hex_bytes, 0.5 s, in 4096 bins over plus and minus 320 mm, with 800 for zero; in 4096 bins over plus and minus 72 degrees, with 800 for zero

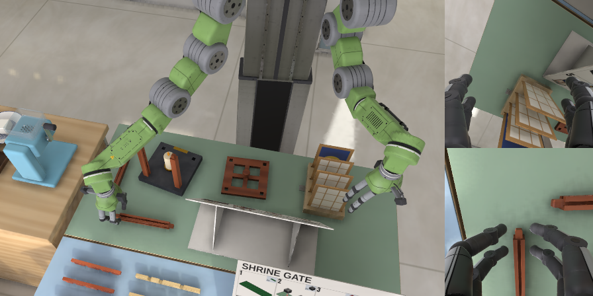R -362 1212 619, 0 100 0, 19 0 98, 32, tips 18 -24 147, 18 24 147, -18 24 146, -18 -24 146. L 447 1019 566, 0 100 0, -97 0 -23, 126, tips 18 74 147, 18 -74 147, -18 -74 147, -18 74 147. Base. Camera 2031, 0 80 59, 100 0 0

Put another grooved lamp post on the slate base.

80980389B800800800DCC80083B8008007D38018007DA7FF80082A800800800800800800800000800800800800800800800800800800800800800800800
